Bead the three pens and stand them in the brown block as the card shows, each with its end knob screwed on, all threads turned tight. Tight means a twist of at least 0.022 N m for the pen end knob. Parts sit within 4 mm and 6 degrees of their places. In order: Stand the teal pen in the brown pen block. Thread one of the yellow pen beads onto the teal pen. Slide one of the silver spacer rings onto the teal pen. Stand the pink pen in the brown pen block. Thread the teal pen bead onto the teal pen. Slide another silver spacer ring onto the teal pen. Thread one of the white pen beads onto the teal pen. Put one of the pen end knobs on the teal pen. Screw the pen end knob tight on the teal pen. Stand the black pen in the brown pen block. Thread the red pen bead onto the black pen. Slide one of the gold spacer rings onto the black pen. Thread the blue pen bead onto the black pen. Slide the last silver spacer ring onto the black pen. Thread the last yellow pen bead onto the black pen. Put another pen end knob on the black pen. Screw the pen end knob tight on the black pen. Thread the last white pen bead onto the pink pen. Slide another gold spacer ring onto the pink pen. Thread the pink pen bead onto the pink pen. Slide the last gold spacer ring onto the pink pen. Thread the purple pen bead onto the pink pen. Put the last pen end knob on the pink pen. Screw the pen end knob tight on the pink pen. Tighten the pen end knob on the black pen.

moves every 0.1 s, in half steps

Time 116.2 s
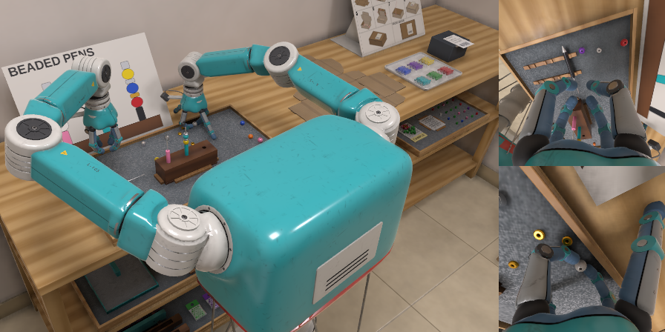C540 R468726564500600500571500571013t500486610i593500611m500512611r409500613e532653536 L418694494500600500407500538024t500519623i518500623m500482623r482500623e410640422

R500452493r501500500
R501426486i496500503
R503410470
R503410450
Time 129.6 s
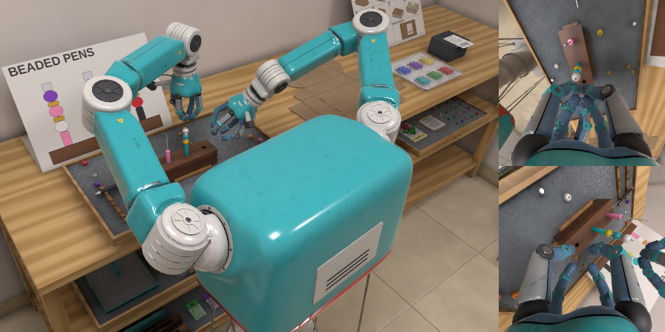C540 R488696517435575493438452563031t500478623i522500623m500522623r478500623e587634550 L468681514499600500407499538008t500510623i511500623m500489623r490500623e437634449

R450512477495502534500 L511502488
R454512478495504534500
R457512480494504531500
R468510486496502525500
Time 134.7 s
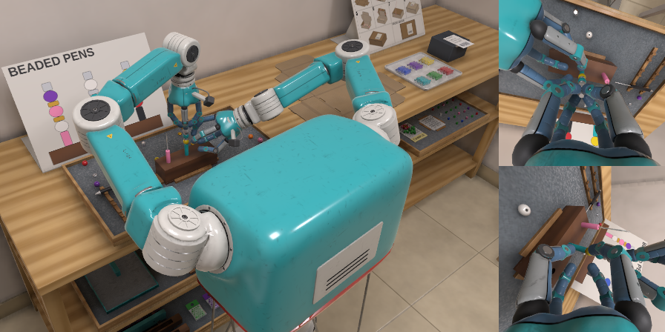C540 R476701512415553492456440567031t500478623i522500623m500522623r478500623e581657554 L467686512501600501503501400008t500510623i510500623m500489623r490500623e432646449

L498498499500586500500m502508496
L501498498502550501500m502508496
L501498498502516501500t500495497i493501496m501506497r506501497
Lt500496498i494500497m501505498r505500498
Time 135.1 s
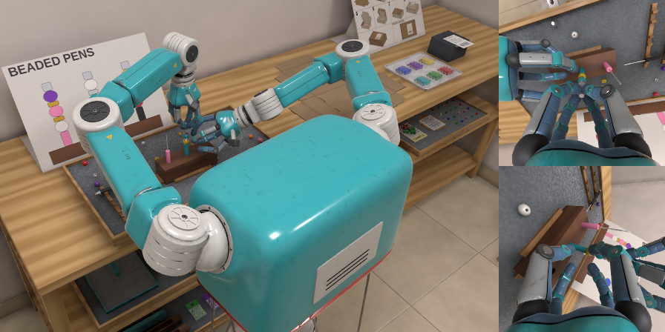C540 R476701512415553492456440567031t500478623i522500623m500522623r478500623e581657554 L467686512500600500463501407008t500510623i510500623m500489623r489500623e432647449

Lm501505498
Lt500497498i495500497m501504498r504500498
R496502499 L501498498500494500500t500499499i498500499m500501499r501500499
R490506500 L503498500500480500500t500501500i501500500m500499500r499500500
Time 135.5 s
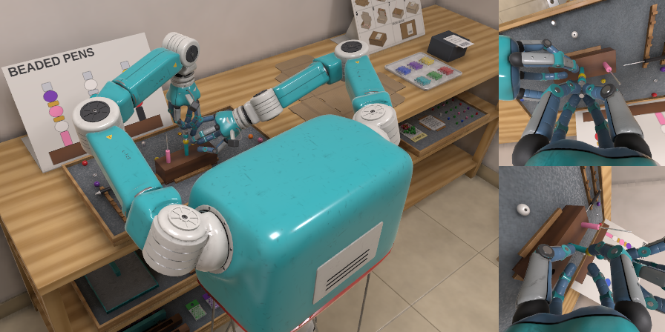C540 R475701512415553492456440567031t500478623i522500623m500522623r478500623e581658554 L467686512500600500467500406009t500510623i511500623m500488623r489500623e432647449

R488508499 L503498500498452499500t500502500i502500500m500498500r498500500
R487508498 L501498498497424500500t500503500i504500500m500497500r497500500
R486508499 L501498498499406502500t500505500i505500500m500495500r495500500
R487508498e486506499 L501498498499400502500t500505500
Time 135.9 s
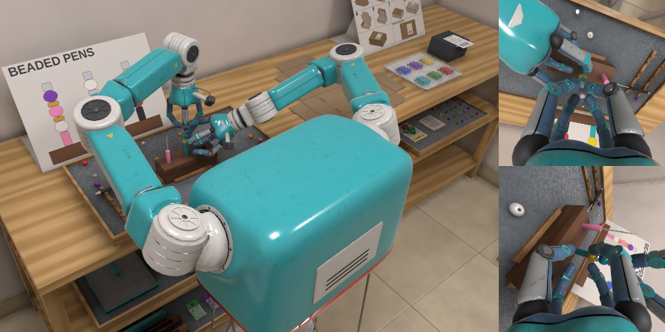C540 R472704512415553492456440567031t500478623i522500623m500522623r478500623e578660554 L467687512500600500525500403017t500514623i515500623m500485623r485500623e433646449

R487506498e486506499 L501496498498398499500m500498500r497500500
R485504496e486508499 L501496498500398500500
R488504496e484504498 L501496498499396502500
R491502498 L501496498498396499500
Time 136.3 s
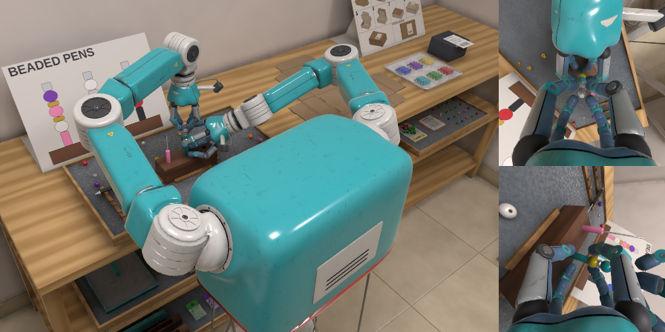C540 R469706512415553492456440567031t500478623i522500623m500522623r478500623e574661554 L467687512500600500586500449021t500517623i517500623m500483623r483500623e433645449

R497502498 L501498498498398499500
L500496500499398502500
L501496498499398502500
R501496498 L502498497500398500500
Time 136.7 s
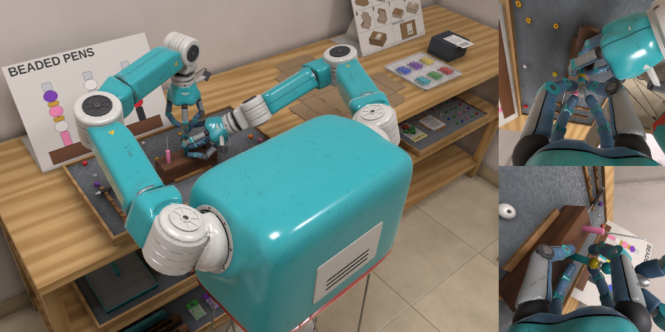C540 R468706512415553492456440567031t500478623i522500623m500522623r478500623e574662554 L467687512500600500597500524021t500517623i517500623m500483623r483500623e433643449

L501498498500396500500
L501496498498396499500
L501496498498398499500
L501498498499398502500
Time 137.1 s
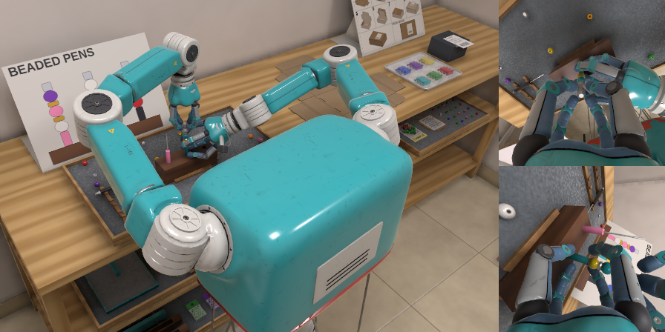C540 R468706512415553492456440567031t500478623i522500623m500522623r478500623e574661554 L467687512500600500552500585020t500517623i517500623m500483623r483500623e433642448

L501498498499396502500
L501496498500396500500
L501496498498398499500
L501498498498398499500
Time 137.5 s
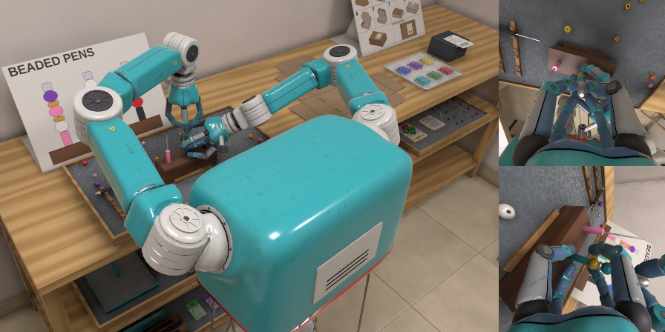C540 R468706511415553492456440567031t500478623i522500623m500522623r478500623e574661554 L467686512500600500487500599020t500517623i517500623m500483623r483500623e433640448

L501498498499398502500
L501498498499398502500
L501496498498396499500
L501496498498396499500
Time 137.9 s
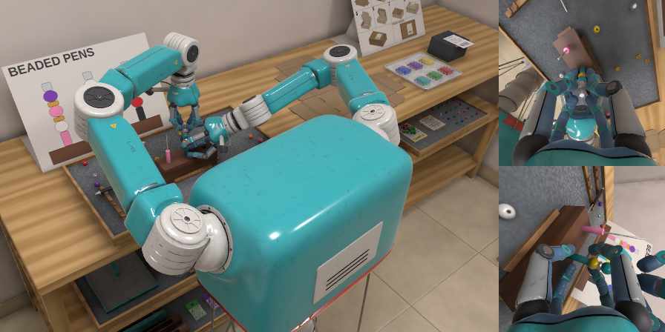C540 R468706512415553492456440567031t500478623i522500623m500522623r478500623e574661554 L467686512500600500421500561020t500517623i517500623m500483623r483500623e433638448

L501498498499398502500
L501498498499398502500
L501496498498396499500
L501496498498396499500
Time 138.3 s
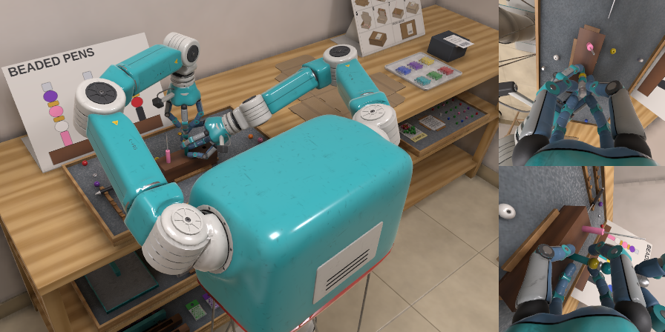C540 R468706512415553492456440567031t500478623i522500623m500522623r478500623e574661554 L467686512500600500402500478020t500517623i517500623m500483623r483500623e434635447

L501498498497398500500
L501498498499408502500
L501498498500444500500
hold
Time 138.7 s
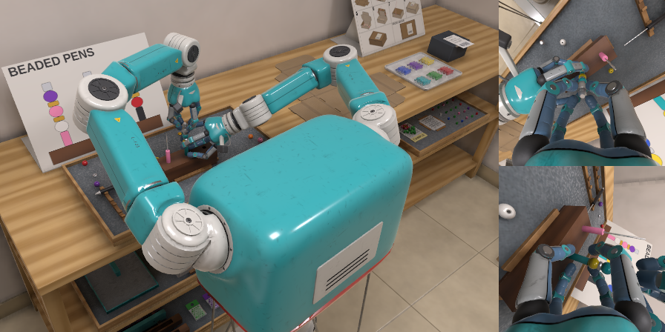C540 R468706512415553492456440567031t500478623i522500623m500522623r478500623e574661554 L467687512500600500427500432020t500517623i517500623m500483623r483500623e435632447

hold
Lt500499500m500501500r502500500
Rt500504500i496500500m500496500r505500500 Lt500495500i496500500m500505500r506500500
hold
Rt500504500i495500500m500495500r505500500 Lt500495500i495500500m500505500r506500499
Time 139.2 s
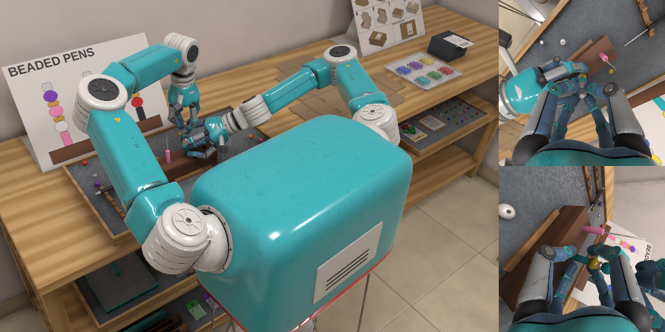C540 R468706512415553492456440567025t500481623i519500623m500519623r481500623e574661554 L467687512500600500427500431013t500513623i514500623m500487623r488500624e435632447

Rt500504500i495500500m500495500r505500500 Lt500495500i495500500m500505500r506500499
Rt500504500i495500500m500495500r505500500 Lt500495500i495500500m500505500r506500500
Rt500504500i495500500m500495500r505500500 Lt500499499i498500499m500502499r502500499
Rt500504500i495500500m500495500r505500500 Lt500496497i493500496m500507496r507500496
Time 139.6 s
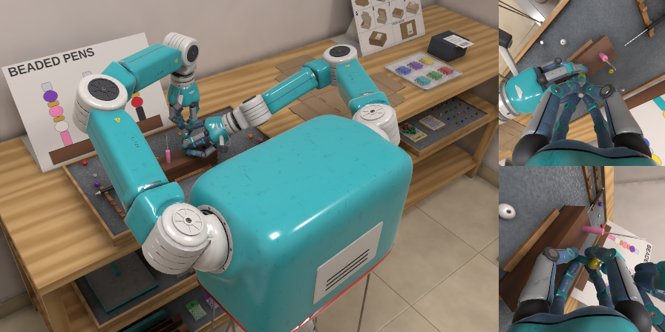C540 R468706512415553492456440567016t500485623i514500623m500514623r486500624e574661554 L467686512500600500427500431009t500511624i512500624m500488624r490500624e435632447

Rt500504500i495500500m500495500r501500500 Lt500493496i489500494m500511493r511500493
Rt500505500i500500499m500499499 Lt500493496i490500494r510500494
Rt500502499i494500497m500495497r506500497
Rt500505496i489500494m500490494r512500494 Lm500509495
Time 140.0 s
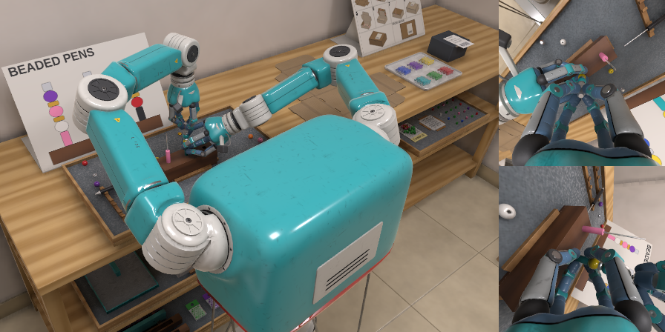C540 R468706511415553492456440567013t500487624i514500623m500514623r486500624e574661554 L467687512500600500427500431008t500510623i512500623m500489623r491500623e435632447

Rt500503497i491500496m500492496r510500495 Li491500495
Rr508500497 L501496498502528501500
Ri493500496 L501496498502572501500
L501496498502600501500
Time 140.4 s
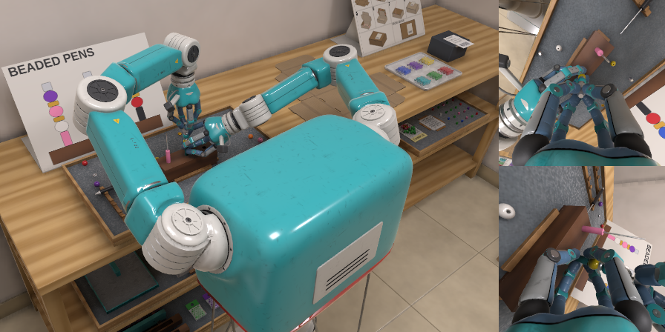C540 R468706512415553492456440567012t500487622i513500623m500512623r487500623e574661554 L467687512500600500408500461008t500510623i512500623m500489623r491500623e434633447

L500496500502610501500
L501496498500610500500
L501496498500610500500
Ri492500496r508500496 L501498498502610501500
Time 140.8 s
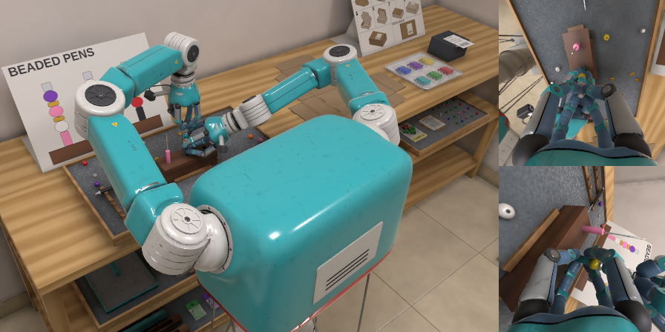C540 R468706512416553492456440567012t500487622i513500623m500512623r487500623e574661554 L467687512500600500409500542008t500510623i512500623m500489623r491500623e434636448

Rt500504498i491500496 L501496498503610500500
Rm500492496r509500495 L501496498501610498500
L501496498502610501500
Rt500505498i490500495m500491496r510500495 L501496498502610501500
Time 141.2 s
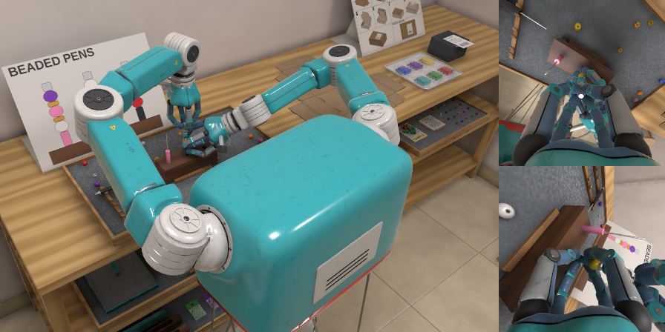C540 R468706512416553492456440567012t500487622i513500623m500512623r488500623e574661554 L467687512500600500470500595008t500510623i512500622m500489623r491500623e433639448

Ri489500495 L501496498502610501500
L500496500500608500500
Rm500490495 L501496498501608498500
L501496498503610500500
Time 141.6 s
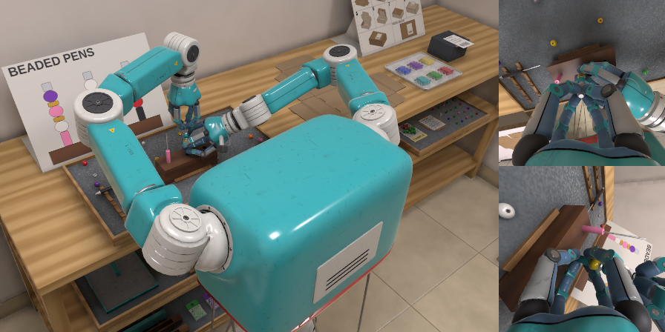C540 R468706512416553492456440567011t500488622i513500623m500512623r487500623e574661554 L467687512500600500550500587008t500510623i511500622m500489623r491500623e433642449

L500496497502610501500
L501496498502610501500
L501496498500610500500
L501496498500610500500
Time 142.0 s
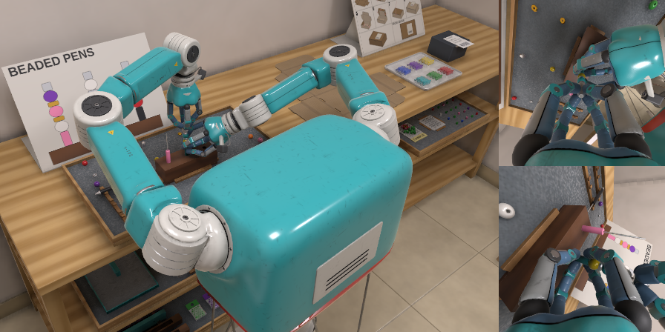C540 R468706512416553492456440567011t500488622i513500623m500512623r487500623e574661554 L467687512500600499598501522008t500510623i511500622m500489623r491500623e433643449

L503496500503610500500
L501496498503610500500
L498496499502610501500
L500496500500610500500
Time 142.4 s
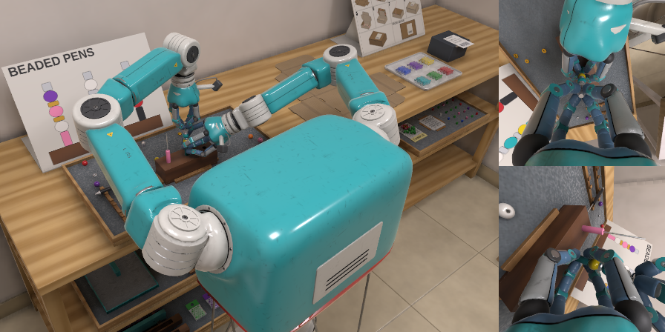C540 R468706512416553492456440567011t500488622i512500623m500512623r487500623e574661554 L467687512499600500582500442008t500510623i512500622m500489623r491500623e432645449

L503496500500608500500
L501496498502610501500
L501496498502610501500
L501496498500610500500
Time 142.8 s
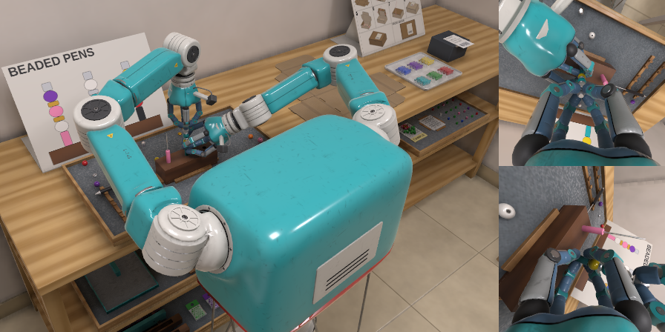C540 R468706512416553492456440567011t500488622i512500623m500512623r487500623e574661554 L467687512499600500513500401008t500510623i512500622m500489623r491500623e433646449

L501496498500610500500
L501496498503580500500
L501496498501536498500
L501496498500508500500
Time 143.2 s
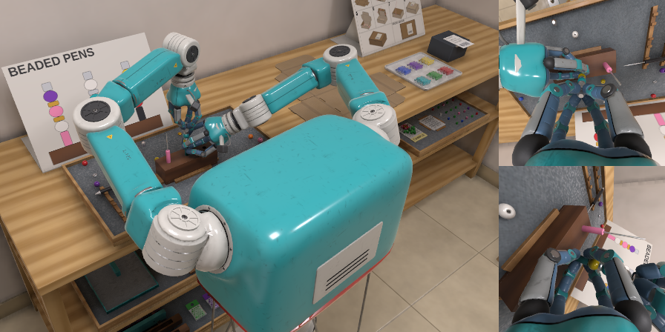C540 R468706512416553492456440567011t500488622i512500623m500512623r487500623e574661554 L467687512500600500466500406008t500510623i512500623m500489623r491500623e432647449

L501496498
Lt500494497i492500496
L501496498500496500500t500497499i496500498m500504498r504500498
L501496498500490500500t500501500i501500500m500499500r499500500
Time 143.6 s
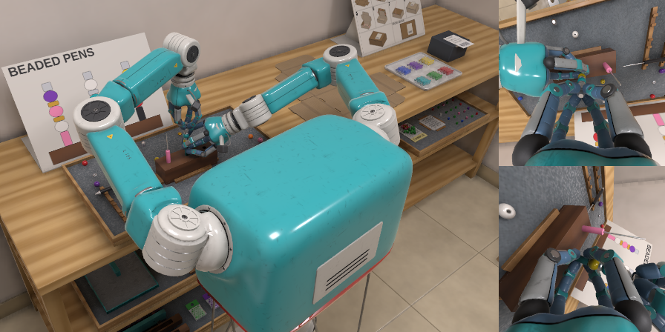C540 R468706512416553492456440567011t500488622i512500623m500512623r487500623e574661554 L467687512500600500468500405008t500511623i512500623m500489623r490500623e433647449

L501496498500466500500t500502500i502500500m500498500r498500500
L501496498500432500500t500503500i503500500m500497500r497500500
L501496498499408502500t500504500i503500500m500496500r496500500
L500496497499396502500i503500500
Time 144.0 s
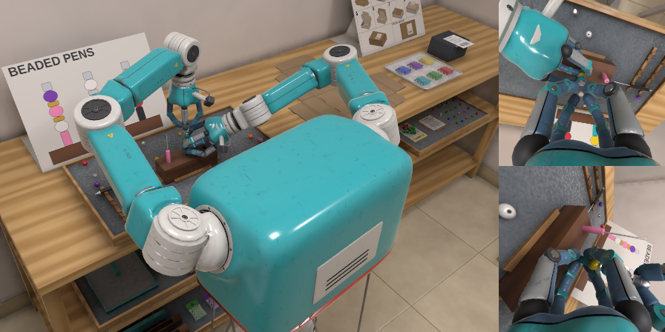C540 R468706512416553492456440567011t500487622i512500623m500512623r487500623e574661554 L467687512499600500522500402015t500514623i515500623m500486623r487500623e433646449

L501496498500392500500r496500500
L501496498500390500500t500502500i501500500r497500500
L501496498498390499500m500499500
L501498498498390499500r498500500
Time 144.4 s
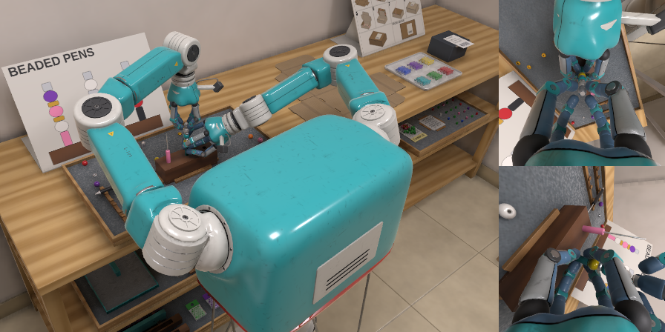C540 R468706512416553492456440567011t500487622i512500623m500512623r487500623e574661554 L467686512500600500587500450019t500517623i517500623m500484623r484500623e433645449

L501498498500390500500m500499500
L501496498500390500500
L501496498500390500500
L501496498500390500500
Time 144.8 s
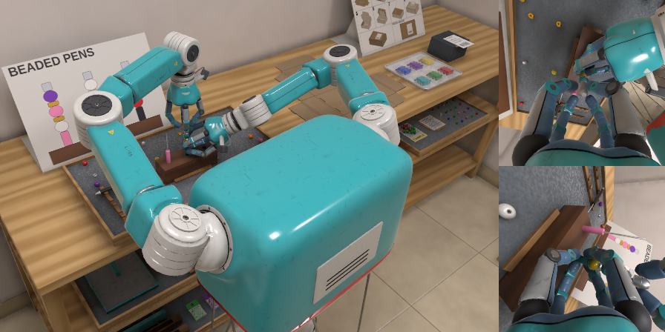C540 R468706512416553492456440567011t500487622i512500623m500512623r487500623e574661554 L467686512500600500598500521020t500517623i517500623m500483623r483500623e433643449

L502496497500392500500
L501498498500392500500
L501498498498390499500
L501498498498390499500
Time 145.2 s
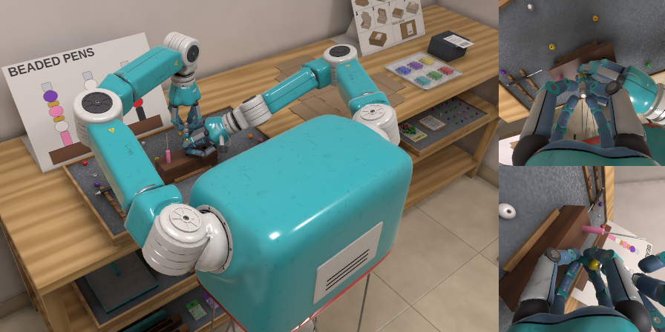C540 R468706512416553492456440567011t500487622i512500623m500512623r487500623e574661554 L467686512500600500542500591020t500517623i517500623m500483623r483500623e433641448

L501496498499390502500
L500496497499390502500
L501496498500390500500
L501498498500390500500
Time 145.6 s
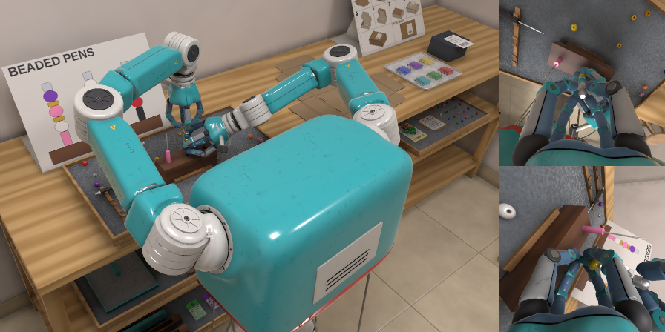C540 R468706512416553492456440567011t500487622i512500623m500512623r487500623e574661554 L467686512499600500471500596020t500517623i517500623m500483623r483500623e433639448

L501498498500390500500
L501496498498390499500
L501498498498390499500
L501498498500390500500
